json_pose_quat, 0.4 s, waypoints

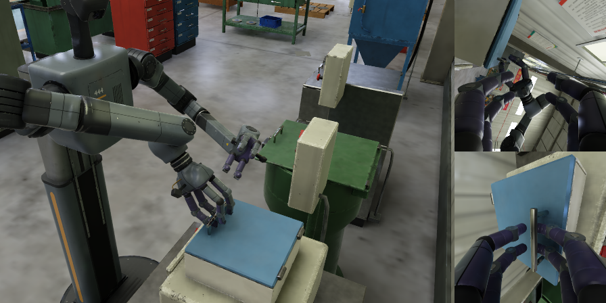R 607 -122 353, 66 0 -75, -75 0 -66, 12, tips 22 -15 176, 22 16 176, -22 16 176, -22 -16 176. L 566 88 403, 29 -93 21, 38 31 87, 62, tips 22 41 176, 22 -40 176, -22 -40 176, -22 40 176. Camera 973 -865 1102, -36 76 -54, 89 45 3
{"right": {"position": [0.607, -0.122, 0.353], "rotation": [0.249, -0.661, 0.662, -0.251], "gripper": 0.012, "thumb": [0.022, -0.015, 0.176], "index": [0.022, 0.016, 0.176], "middle": [-0.022, 0.016, 0.176], "ring": [-0.022, -0.016, 0.176]}, "left": {"position": [0.566, 0.088, 0.403], "rotation": [0.774, 0.583, 0.238, -0.067], "gripper": 0.062, "thumb": [0.022, 0.041, 0.176], "index": [0.022, -0.040, 0.176], "middle": [-0.022, -0.040, 0.176], "ring": [-0.022, 0.040, 0.176]}}

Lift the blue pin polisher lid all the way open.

{"right": {"position": [0.621, -0.123, 0.397], "rotation": [0.202, -0.677, 0.679, -0.201], "gripper": 0.003, "thumb": [0.022, -0.007, 0.176], "index": [0.022, 0.014, 0.176], "middle": [-0.022, 0.014, 0.176], "ring": [-0.022, -0.008, 0.176]}, "left": {"position": [0.601, 0.083, 0.403], "rotation": [0.773, 0.584, 0.239, -0.067], "thumb": [0.022, 0.040, 0.176]}}
